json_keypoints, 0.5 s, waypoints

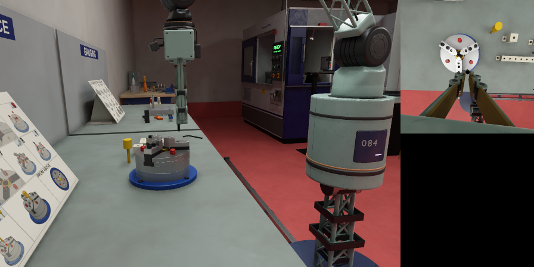R 162 -686 179, -2 1 -100, -100 9 2, 12. Camera 977 -755 307, -96 15 -22, 15 99 -1
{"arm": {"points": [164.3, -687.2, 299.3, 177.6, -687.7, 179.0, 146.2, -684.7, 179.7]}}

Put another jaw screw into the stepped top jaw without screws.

{"arm": {"points": [195.3, -693.4, 285.4, 205.1, -694.5, 165.4, 185.3, -691.7, 165.4]}}
